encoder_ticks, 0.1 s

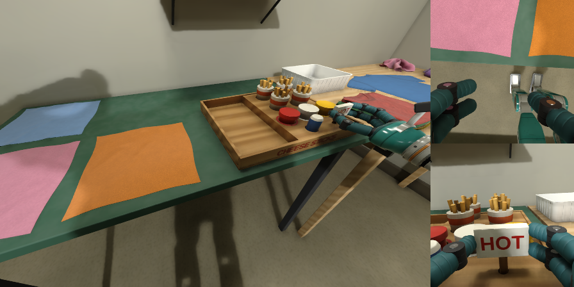R joints -19 42 2 99 -142 -17 -86, 412 -483 75, 100 0 1, 0 -100 0, 52, tips 0 -35 145, 12 34 146, -12 34 146. L joints 64 72 -54 125 -93 91 -24, 361 241 163, 0 0 -100, 1 -100 0, 54, tips 0 36 146, 12 -35 146, -12 -35 147. Torso joints 487. Base. Head -20 40. Camera 188 -29 273, 72 -26 -64, -34 -94 0
1831,2527,2074,3177,435,1853,1065,52,0,-35,145,12,34,146,-12,34,146,2778,2869,1434,3469,987,3088,1778,54,0,36,146,12,-35,146,-12,-35,147,487,0,0,2048,1820,2504

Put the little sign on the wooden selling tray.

1830,2526,2075,3180,436,1857,1065,52,0,-37,145,12,35,146,-12,35,146,2779,2870,1435,3469,988,3089,1778,54,0,36,146,12,-35,146,-12,-36,147,487,0,0,2048,1820,2504
